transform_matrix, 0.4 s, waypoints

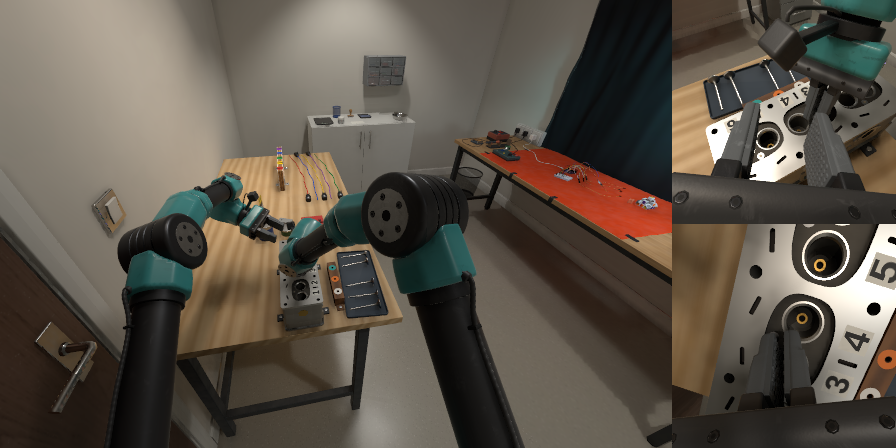R 672 119 126, 33 27 -90, 60 -80 -1, 6. L 740 185 214, -27 -90 -33, -91 35 -23, 40. Camera 58 -1 737, 81 -1 -59, -1 -100 0
right matrix: 0.726 0.600 0.335 0.672 0.537 -0.800 0.267 0.119 0.428 -0.014 -0.903 0.126; gripper: 0.006
left matrix: -0.324 -0.907 -0.269 0.740 -0.240 0.354 -0.904 0.185 0.915 -0.229 -0.333 0.214; gripper: 0.040

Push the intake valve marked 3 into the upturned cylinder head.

right matrix: 0.727 0.599 0.334 0.670 0.537 -0.800 0.267 0.118 0.427 -0.015 -0.904 0.154; gripper: 0.050
left matrix: -0.323 -0.908 -0.269 0.740 -0.241 0.353 -0.904 0.184 0.915 -0.227 -0.333 0.214
